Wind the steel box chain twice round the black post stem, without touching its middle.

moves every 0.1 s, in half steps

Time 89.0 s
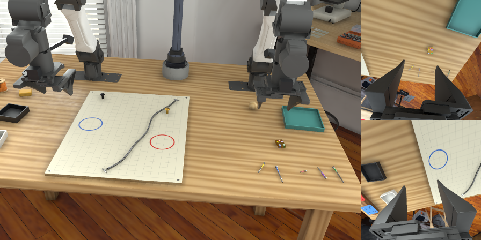C533 R417627471501600499600499492075 L565627461499600499600501494075

R500500500500500500465
R511502505500502500500
R528504515500504500500
R553506526500508500500
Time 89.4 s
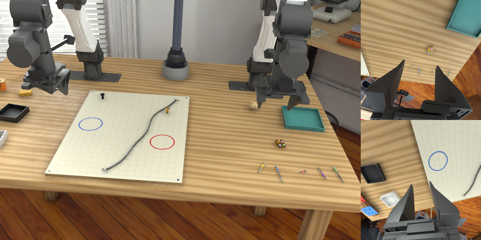C533 R419627473501600500600499493040 L565627461499600499600501494075

R578506535496512500500
R599508543496516498500
R612512550494520499500
R621516553494524499500
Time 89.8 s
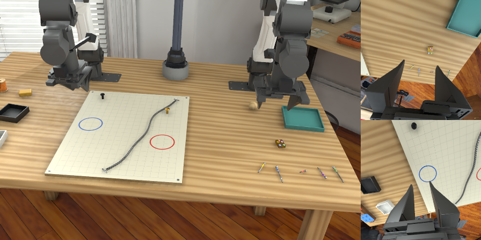C533 R433629481501600501600499490040 L565627461499600499600501494075

R625516554494526499500
R629518552494528499500
R628518550492528499500
R629522552492530497500
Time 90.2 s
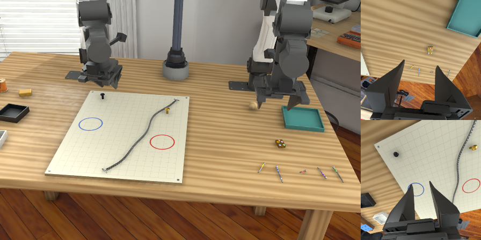C533 R452631491501600500599499484040 L565627461499600499600501494075

R629524552492530497500
R631526552494532497500
R631528552494532497500
R631532552494532497500
